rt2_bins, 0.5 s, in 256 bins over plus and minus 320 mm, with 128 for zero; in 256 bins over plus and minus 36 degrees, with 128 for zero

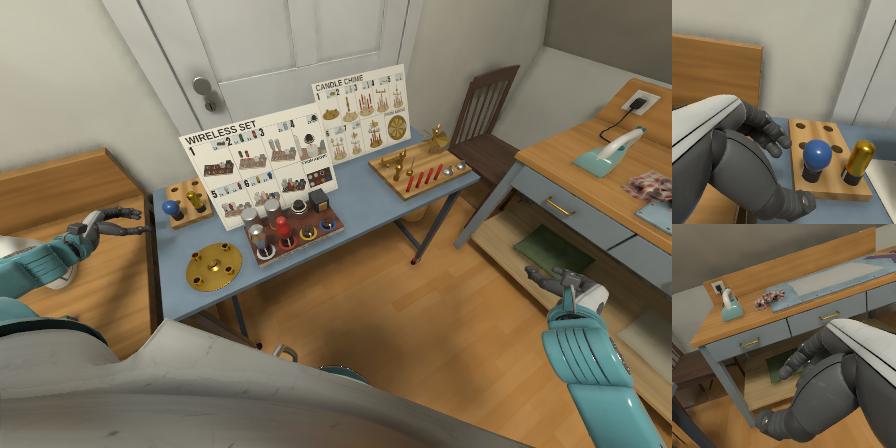R 450 -344 178, 81 21 -55, 25 -97 0, 25, tips 15 19 124, 15 75 126, 6 44 74. L 342 649 123, 70 -32 -64, -45 -89 -5, 51, tips 15 -14 124, 21 -80 125, 4 -80 126. Base. Camera 122 21 626, 58 17 -80, 28 -96 0

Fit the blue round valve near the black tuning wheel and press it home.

0 128 128 128 128 128 128 187 128 128 128 128 128 128 128 128 128 131 151 128 130 126 114 118 128 128 128 128 128 128 128 128 128 128 128 128
